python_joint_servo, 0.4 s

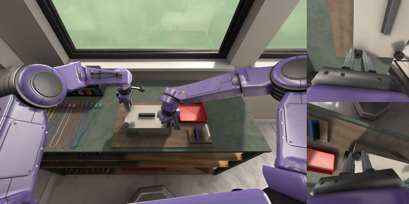R joints 113 29 49 110 83 66 -149, 444 -110 129, 0 0 -100, -36 93 0, 23. L joints 115 -2 25 69 -13 -60 124, 586 89 130, 0 0 -100, -97 23 0, 23. Torso joints 817. Base. Head -6 52. Camera 125 -8 726, 62 -6 -78, -10 -100 0
right.servo_j([1.971, 0.502, 0.855, 1.916, 1.454, 1.159, -2.599])
right.gripper.move(0.023)
left.servo_j([2.001, -0.035, 0.440, 1.211, -0.222, -1.039, 2.170])
left.gripper.move(0.023)
torso.move(0.817)
base.move(0.000, 0.000, 0.000)
head.move(-0.100, 0.900)

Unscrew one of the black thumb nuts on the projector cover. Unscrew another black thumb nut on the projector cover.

right.servo_j([1.972, 0.502, 0.855, 1.916, 1.455, 1.159, -2.633])
right.gripper.move(0.034)
left.servo_j([2.004, -0.041, 0.434, 1.211, -0.210, -1.037, 2.198])
left.gripper.move(0.034)
